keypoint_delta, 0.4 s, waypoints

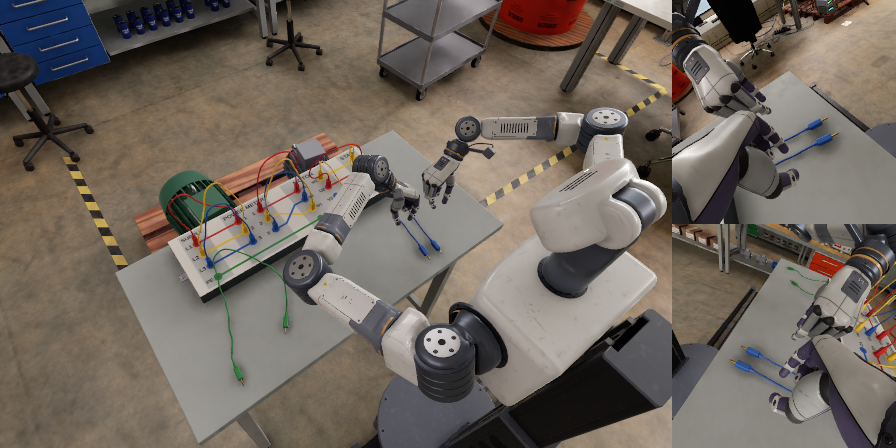R 327 942 769, 13 95 -29, -87 -3 -49, 13, tips 15 27 124, 15 66 125, 6 44 74, -10 40 66, -21 39 59. L 218 942 706, 7 97 -25, -89 -5 -45, 13, tips 15 -27 124, 15 -67 125, 6 -44 74, -10 -40 66, -21 -39 59. Base. Camera 1043, 2 81 59, 100 -2 0

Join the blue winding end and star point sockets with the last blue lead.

R515554507545455433536457432t500500500i500500500m500500500r500500500l499500500 L529584510546454418555450420t500500500i500500500m500500499r500500500l500500500 B500500500
